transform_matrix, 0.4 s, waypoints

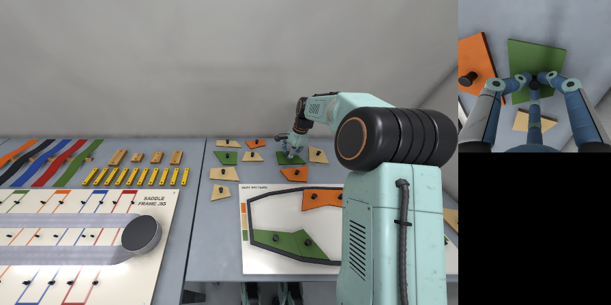R 571 -81 26, 1 0 -100, 93 -38 1, 12, tips 0 -14 147, 12 7 147, -12 7 147. Base. Head 0 46. Camera 67 210 562, 70 0 -72, 0 -100 0
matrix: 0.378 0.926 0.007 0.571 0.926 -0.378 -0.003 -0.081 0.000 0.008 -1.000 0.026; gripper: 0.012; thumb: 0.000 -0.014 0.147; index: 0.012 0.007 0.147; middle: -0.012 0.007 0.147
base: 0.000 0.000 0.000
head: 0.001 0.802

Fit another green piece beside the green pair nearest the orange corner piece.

matrix: 0.378 0.926 0.007 0.568 0.926 -0.378 -0.003 -0.082 0.000 0.008 -1.000 0.045; gripper: 0.000; thumb: 0.000 -0.004 0.142; index: -0.001 -0.001 0.139; middle: 0.000 0.000 0.140
